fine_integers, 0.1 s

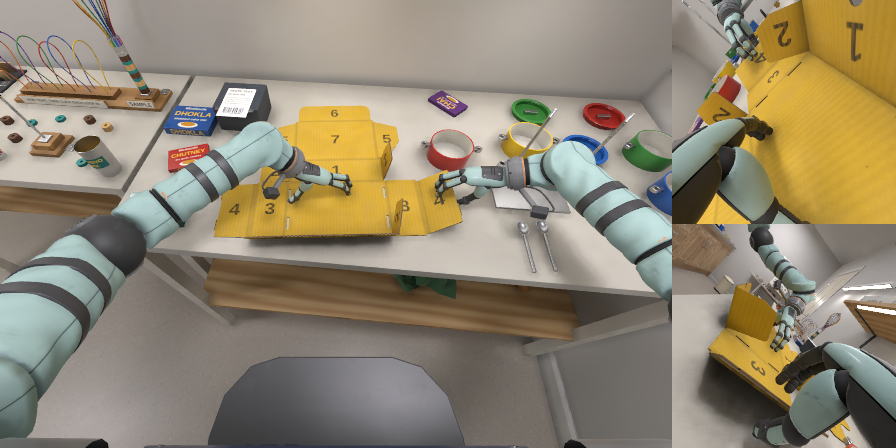R 511 -250 37, 9 41 -91, 20 88 42, 41, tips 13 11 105, 18 65 105, 3 65 105. L 534 38 -1, 1 0 -100, -19 98 0, 81, tips 13 28 92, 16 -106 92, 3 -109 90. Base. Head 0 52. Camera 120 -1 551, 53 0 -85, 0 -100 0
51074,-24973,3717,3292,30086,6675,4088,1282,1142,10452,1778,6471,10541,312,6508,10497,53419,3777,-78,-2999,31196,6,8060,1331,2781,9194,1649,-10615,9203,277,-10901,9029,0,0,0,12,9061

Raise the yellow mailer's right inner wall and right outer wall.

51188,-24982,3632,3300,30101,6678,3300,1281,1633,10452,1779,5977,10543,338,6098,10483,53317,3846,-1103,-2904,31259,278,8060,1310,2075,9670,1749,-10126,9509,372,-10632,9239,8,12,0,7,9062
